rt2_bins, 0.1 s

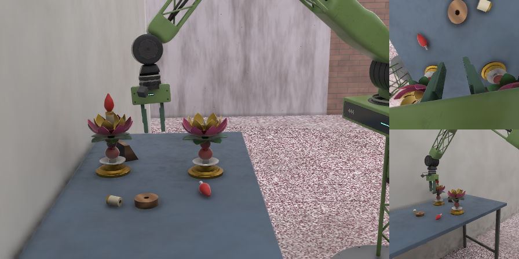R 921 71 939, -4 11 -99, 98 -20 -6, 38. Base. Camera 1171 1495 1333, -24 -93 -26, -97 26 -2

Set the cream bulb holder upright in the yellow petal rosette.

0 142 135 119 130 128 149 161 128 128 128
